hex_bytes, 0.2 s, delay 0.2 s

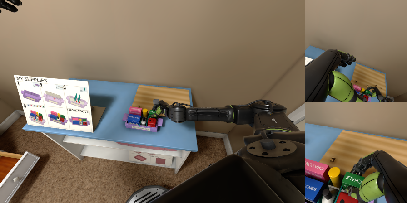R 8 575 427, -55 83 8, 18 2 98, 23, tips 16 26 125, 24 64 126, 7 64 126, -10 43 56, -22 42 51. L -253 32 263, 75 62 22, 36 -11 -93, 96, tips 15 12 123, 21 -106 124, 4 -106 125, -13 -107 122, -28 -104 102. Base. Head -25 48. Camera 1423, 0 75 67, 100 0 0

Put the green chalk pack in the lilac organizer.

8247FE7CD800800800BDB80276282080585581380286281A800800800800800800800800800800800800000800800800800800800800800800800800800800800800800800800800800
